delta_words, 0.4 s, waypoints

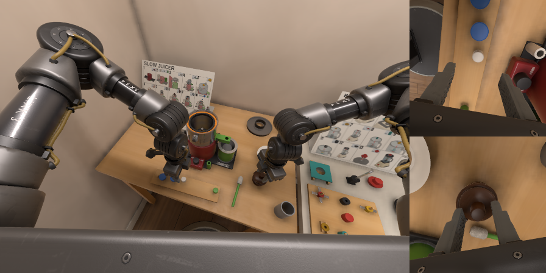R 241 590 242, 0 100 0, 20 0 -98, 36. L -95 556 240, 0 100 0, 32 0 95, 60. Base. Head 1 53. Camera 668, 0 80 60, 100 0 0

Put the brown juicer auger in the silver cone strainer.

R down 4 tipaway 0 close 26 L down 1 B500500500
